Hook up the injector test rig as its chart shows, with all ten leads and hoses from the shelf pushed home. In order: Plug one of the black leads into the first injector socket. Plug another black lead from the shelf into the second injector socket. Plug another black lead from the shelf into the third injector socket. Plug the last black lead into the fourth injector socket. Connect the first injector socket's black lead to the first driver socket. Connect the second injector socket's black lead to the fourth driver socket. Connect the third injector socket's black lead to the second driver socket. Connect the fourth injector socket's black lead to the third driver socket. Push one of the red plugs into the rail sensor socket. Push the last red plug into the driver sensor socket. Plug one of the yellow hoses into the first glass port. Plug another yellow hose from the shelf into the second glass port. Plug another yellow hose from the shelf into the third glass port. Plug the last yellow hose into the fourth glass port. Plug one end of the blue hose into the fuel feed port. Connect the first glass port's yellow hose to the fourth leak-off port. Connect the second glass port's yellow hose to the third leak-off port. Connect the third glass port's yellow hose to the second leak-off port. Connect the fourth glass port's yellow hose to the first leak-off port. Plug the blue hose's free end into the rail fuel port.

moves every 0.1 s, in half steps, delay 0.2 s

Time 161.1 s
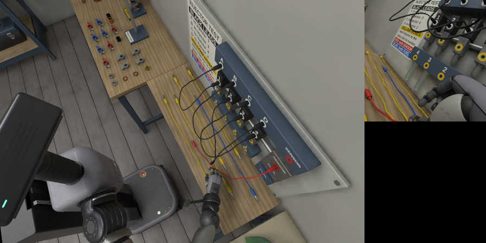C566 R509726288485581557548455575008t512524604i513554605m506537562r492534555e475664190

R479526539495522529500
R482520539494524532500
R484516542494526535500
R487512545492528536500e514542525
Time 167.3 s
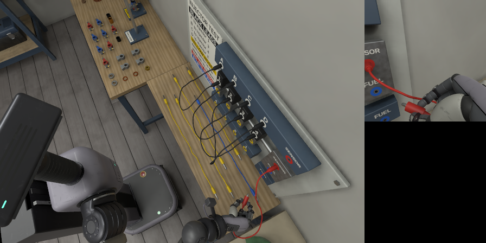C566 R536679257541563567587496450003t513529604i513551605m506538554r492536548e456670178

R520414550484544505500
R520416555484542505500m499500500r499500500
R520418560485542506500r500500501
R524422562486540505500
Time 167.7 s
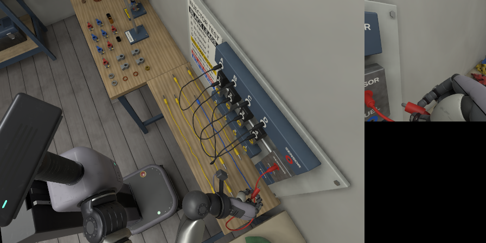C566 R540664263553570548571493430003t513529604i513551605m506538553r492536547e475656190

R530426563487538502500e543414623
R531442554488530501500e523424603
R530458543491520502500t501508498i501492498e507440575
R521478524496512501500t501510497i502491497r500500499e499462546
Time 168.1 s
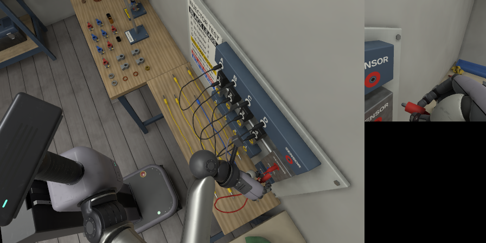C566 R545651272560575528553489416003t513529604i513551605m505538553r492536548e486641210

R510490510t501511497i502489497
Rt501510497i502490497m501500499
Rt500505499i500494499
Ri500494498
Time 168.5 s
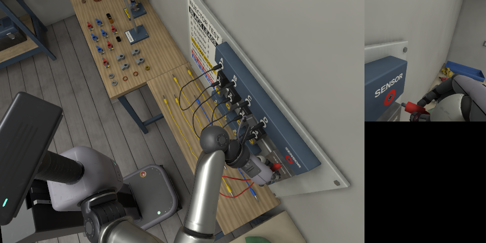C566 R550645277562576519544486411002t513529604i514551605m505538553r492536548e487633221

Rm500500501
Rr500500501
hold
hold
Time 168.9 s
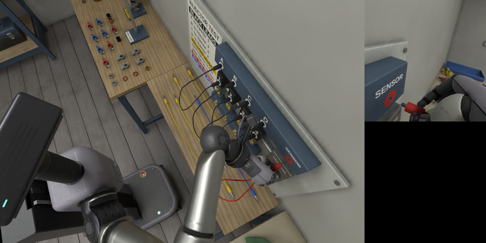C566 R550645277562576519544486411003t513528604i513551605m506538553r492536547e487633221

hold
hold
hold
hold
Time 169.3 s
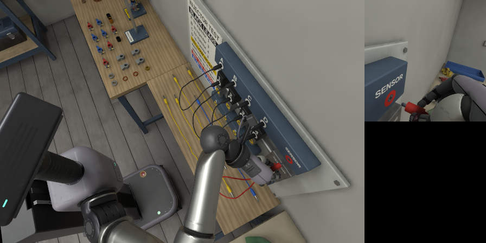C566 R550645277562576519544486411003t513528604i513551605m506538554r492536548e487633221

hold
hold
R509498508
R520496513e497484520
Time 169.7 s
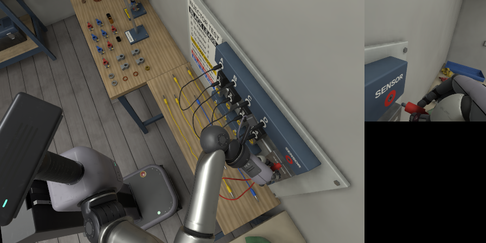C566 R550645277562576519544486411003t513528604i513551605m506538554r492536548e487633221

R525496516
R521496514
R514498509
R509500508497500500500
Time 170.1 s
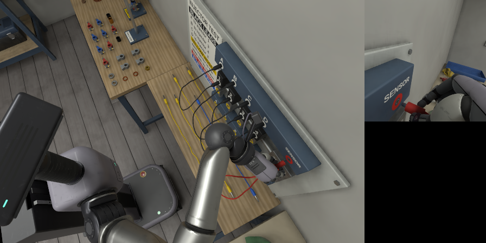C566 R553645279562576519544486411003t513528604i513551605m506538554r492536548e487631224

R505500506485500494500
R500500507472500486500
R499500508463500481500
R498500511459500479500t502507497e495482526
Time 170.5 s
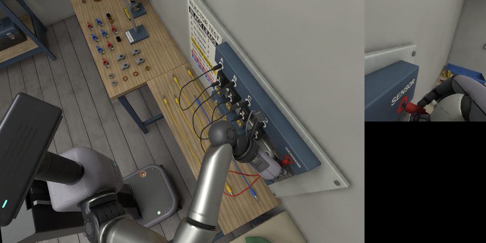C566 R555645280563576515544481412003t512529604i513551605m506538554r492536548e487630226

R499500508459500479500t502509497i501493498r500500499e492476529
R499502508461500479500t502510497i501491497m500500499
R499502506474500485500t502511496i502489496
Rt502512496i502487496
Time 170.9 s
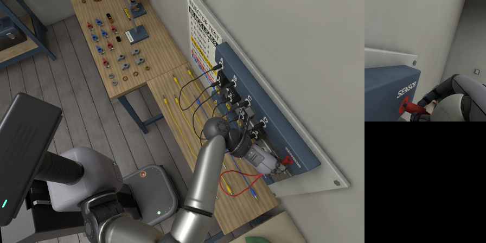C566 R555645280572569498540456420002t512529604i513551605m506538554r492536548e487628230

Rt502513495i502486495
R500498503
hold
hold
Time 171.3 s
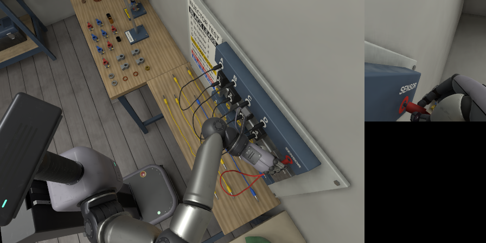C566 R555645280575565492538447424002t512530603i513551605m506538553r492536547e486626232

hold
R500498503501500502500
R501500504513500508500t503520492i504479491
R502500503526500515500t504525488i505474487
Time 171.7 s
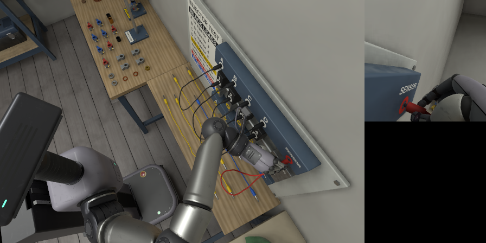C566 R555645280575565492538447424001t512530603i513551605m506538553r492536547e486626232

R505500504537500519500t504526488i505473487
R507498502540500520500i505473486
R507500502541500521500i505473486
R508500504541500521500
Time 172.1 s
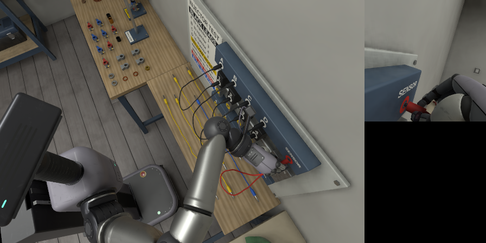C566 R555645281570572502541463417001t512531603i513551605m506538553r492536547e486627231

R511502504541500521500
R511502504540498520500
R509502506528498514500
hold
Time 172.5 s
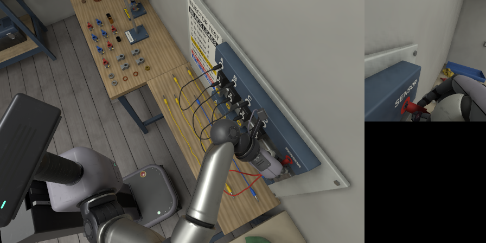C566 R556645281561577520543489411000t511531603i513551605m506538553r492536547e487628227

hold
Rt506525487
hold
hold
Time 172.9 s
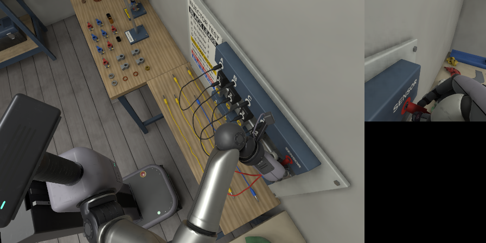C566 R556645281557577528544500410000t511531603i513551605m506538553r492536547e487629226

hold
R504504512487500492500
R504504515472500486500
R503504518461500482500t506525488
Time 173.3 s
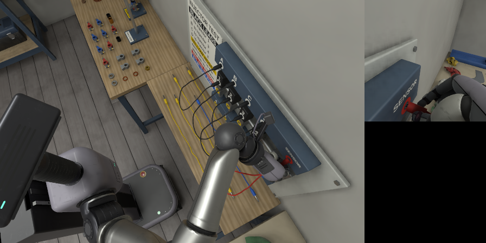C566 R556645281557577528544500410000t511532603i513551605m506538553r492536547e487629226

R505504516458498481500
R505506516457498480500
R505506514459498479500
R505506514457500477500
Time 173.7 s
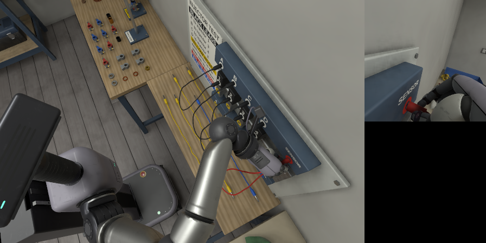C566 R556645281565575511543476413000t513531603i513551605m506538553r492536547e487628229

R507506512463500481500
R507504510484500492500
R509502508510498507500
R511500504531498517500
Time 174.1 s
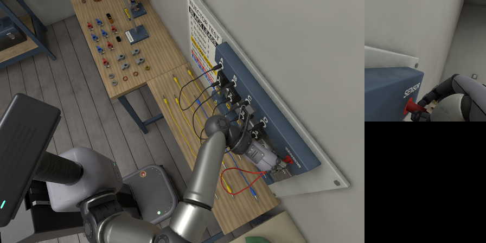C566 R556645282574567494538452421000t513531603i513551605m506538553r492536547e486626233

R511502504539498521500
R511502504541498521500
R512504506543498523500
R512504506543498523500
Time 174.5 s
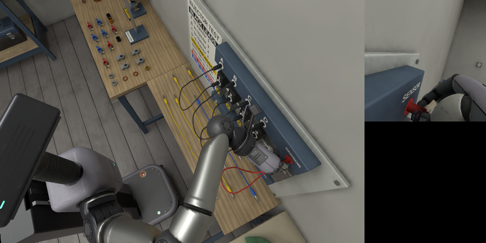C566 R556645282568573506542469415000t512531603i513551605m506538553r492536547e486626232

R512506506540500520500
R510506507528500514500
R510506510
hold
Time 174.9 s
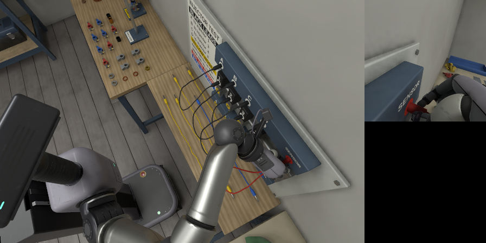C566 R557645281559577525544496410000t512531603i513551605m506538553r492536547e487628228

R508506511501498502500
hold
Rt506519492i504480491
R504504509t502507498i501493498
R501502504t500499500i500501500
R498502504t500498500i500502500
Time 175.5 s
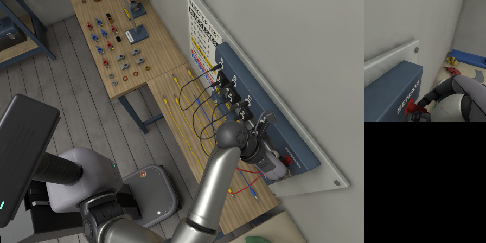C566 R557645281557577528544500410000t512531603i513551605m506538553r492536547e487629227

R497500502t500497500i500502500e502506493
R488486497
R470472493498498501500
R435472507492494499500
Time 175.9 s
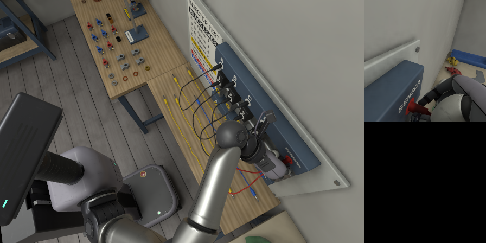C566 R557645282557577528544500410004t511529604i513554605m506538553r492536547e487629226

R402486527485488496500t501497500m500499504r500499503e473466491
R384504546479484496500t501497501m500500505r500499504e460448500
R377516553476482498500m500499506r500499504e451436512
R378522555476482498500m500500503r500499505e457444523
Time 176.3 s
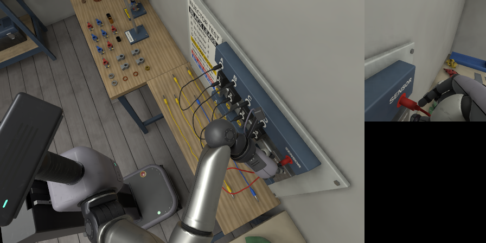C566 R548641282556578527547496412006t511527604i513555605m506537553r492536548e484626224

R378526555474482499500r500499504
R380532554474480499500m499500502r500499503e469458539
R383538554473478498500r500500502e463456548
R386550552470476497500
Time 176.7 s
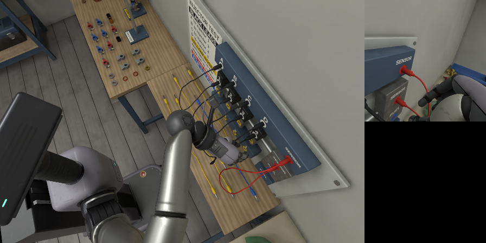C566 R527645291555580522556483419008t512525605i513555605m506537559r492534554e477617227

R392564549469476496500m500500502
R403580544468476497500e474474575
R415596537466474495500m500500502e470476583
R432608526466474495500e478488590
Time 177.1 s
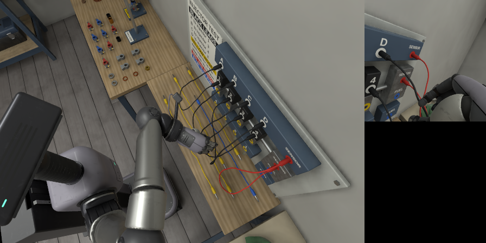C566 R507653300555582515566469432008t512525605i513555605m505536560r492534555e472610236

R446618518465474494500e493506593
R463626511466474495500e492514599
R478632504468472497500e487520602
R489632498469470499500
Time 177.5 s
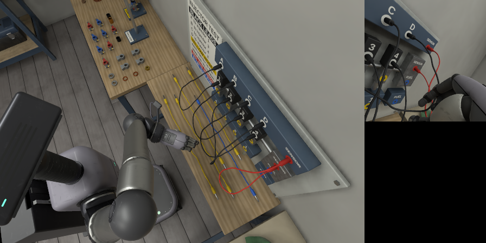C566 R494671305556582507574454450008t512525605i513555605m505536562r492534556e468608252

R500630493472468499500
R513630488474466502500
R525628483479464506500
R539622478482462509500e545564536
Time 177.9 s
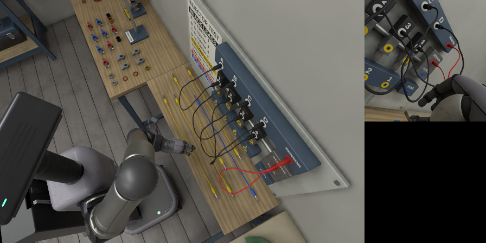C566 R492694305557582501579445474008t512525605i513555605m505536562r492534556e467613269

R551614474482460513500e552560513
R563602474482460516500
R574590479480462520500
R580572490477468523500
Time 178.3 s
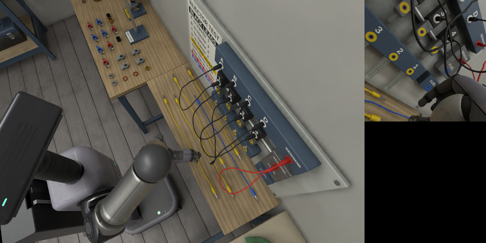C566 R498716302553585503585447499008t512525605i513555605m505536562r492534556e474624278

R586556500474474525500
R588538511469478526500
R589524518468482527500
R588512523465486527500
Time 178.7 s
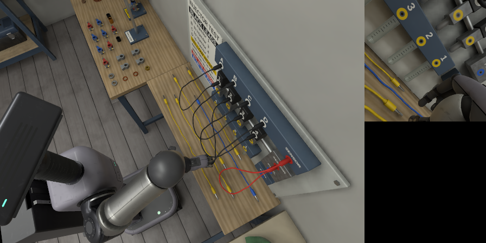C566 R511730299541591501589460523008t512525605i513555605m505536562r492534556e480629274

R586508527465490527500
R585508529467490525500
R579510528469490526500e481528555
R563514523477490520500e495534536
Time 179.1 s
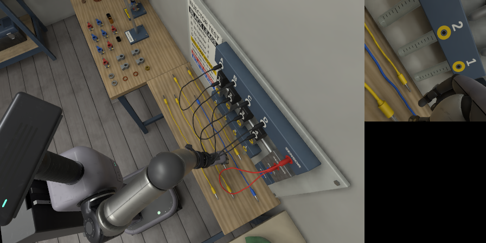C566 R527734301527595484591480537008t512525605i513555605m505536562r492534556e479628275

R542516516484492512500e511532514
R522514506
hold
R500500500500500500500
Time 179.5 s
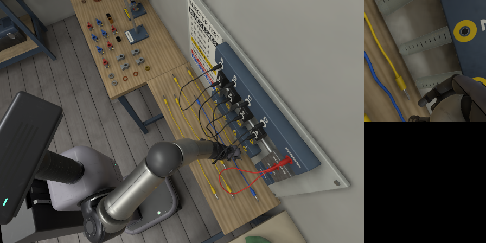C566 R538737305516594471590498543008t512525605i513555605m505536562r492534556e478633282

hold
hold
hold
hold
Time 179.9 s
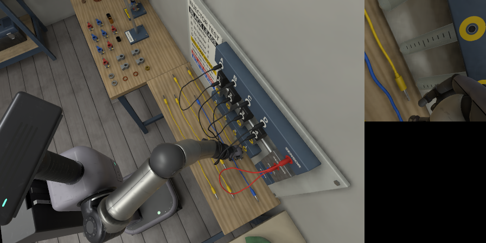C566 R540738305515594470590500544008t512525605i513555605m505536562r492534556e479634282

hold
R498500497
hold
hold
hold
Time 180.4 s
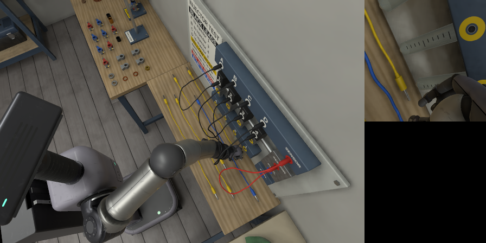C566 R540738305515594470590500544008t512525605i513555605m505536562r492534556e479634282

hold
R500504513
R502510526498502501500
R508526550e512542513
R513538563e523560510
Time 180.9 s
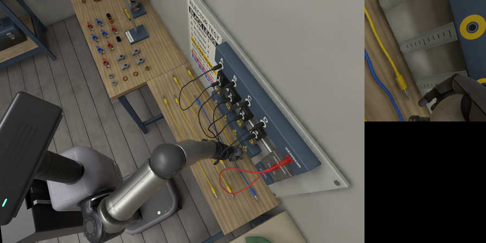C566 R540738305515594470590499544008t512525605i513555605m505536562r492534556e479635282

R518550554500502500500
R525552533
R522544516
R519530505
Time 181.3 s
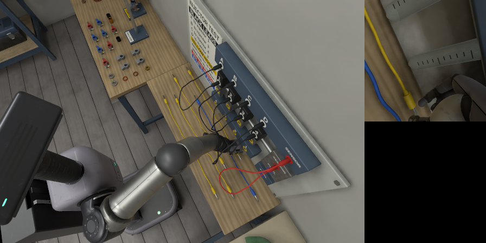C566 R542744314514594469590501543008t512525605i513555605m505536562r492534556e482643284

R514522499t500499500r500501501
hold
Rr500501503
hold
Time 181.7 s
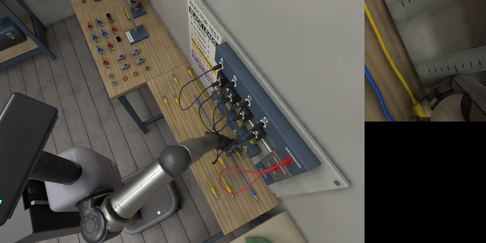C566 R544749316516594470590498543009t512524605i512556606m505536562r492532553e483650285

Rt501500500r499502504
Rr499503504
hold
Rr500503505
